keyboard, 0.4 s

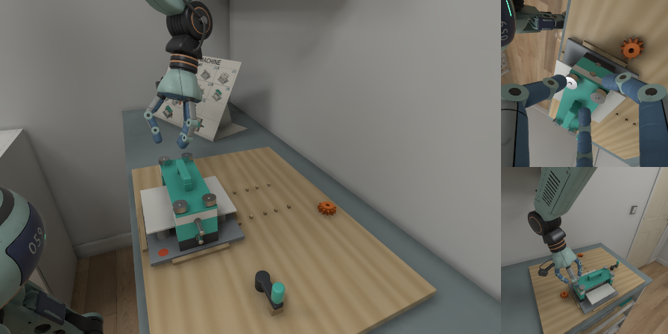R -165 240 546, -14 92 -37, 94 24 23, 50, tips 0 -33 146, 29 16 146, -29 17 147. Base. Camera 1237, 1 49 87, 100 -3 0

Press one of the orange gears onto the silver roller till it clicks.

> d8 f11 w18 k8 q30 j14
